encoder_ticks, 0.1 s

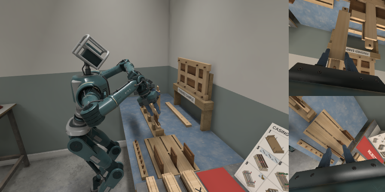R joints 129 87 -107 122 85 -91 -21, 405 -401 291, 41 -10 -91, 73 -55 40, 36. L joints 116 -16 -96 79 66 -86 -83, 486 -176 334, 78 -1 -62, 1 100 0, 45. Torso joints 331. Base. Camera 164 -1221 692, 20 92 -33, 97 -23 -3
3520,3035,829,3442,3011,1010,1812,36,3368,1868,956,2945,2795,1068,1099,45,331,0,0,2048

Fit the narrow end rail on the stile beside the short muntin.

3520,3035,829,3442,3011,1010,1812,36,3360,1869,948,2953,2787,1071,1110,35,331,0,0,2048
